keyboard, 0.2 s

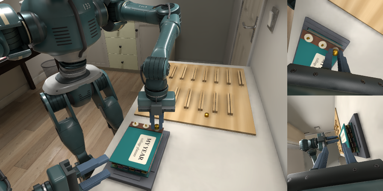R -123 417 304, 77 14 63, -7 99 -14, 40. L 18 450 485, -1 100 -1, 100 1 -7, 15. Base. Camera 521, -3 56 83, 100 6 0

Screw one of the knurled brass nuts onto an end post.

L> a1 f1 e24 x15
